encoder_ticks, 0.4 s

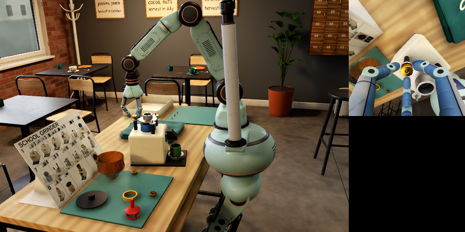R joints -12 16 112 -1 48 165, 430 91 240, 0 0 -100, -89 -46 0, 33, tips 0 -25 147, 21 12 147, -21 12 147. Torso joints 313. Base. Camera -233 1433 738, 31 -89 -33, -95 -31 -3
1912,2234,3317,2035,2589,3926,33,0,-25,147,21,12,147,-21,12,147,313,0,0,2048

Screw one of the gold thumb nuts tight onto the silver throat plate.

1912,2232,3313,2037,2596,3433,33,0,-25,147,21,12,146,-21,13,146,313,0,0,2048
